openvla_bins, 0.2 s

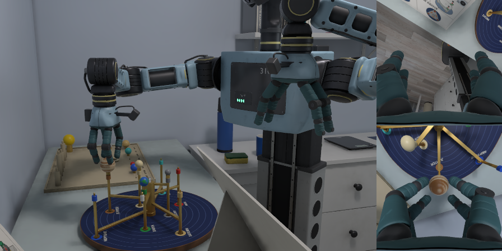R -213 80 947, 0 98 21, -17 21 -96, 31, tips 18 -24 131, 19 24 131, -19 24 131, -19 -23 131. L 205 -7 712, 0 98 21, -70 -14 70, 112, tips 19 66 131, 19 -66 131, -19 -66 131, -19 66 131. Base. Camera 448, 0 -98 -21

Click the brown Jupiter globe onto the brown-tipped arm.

117 125 129 128 128 128 72 128 128 128 128 128 128 128 128 128 128 128 128 128 128 128 128 128 128 255 128 128 128 128 128 128 128 128 128 128 128 128 128 128 128
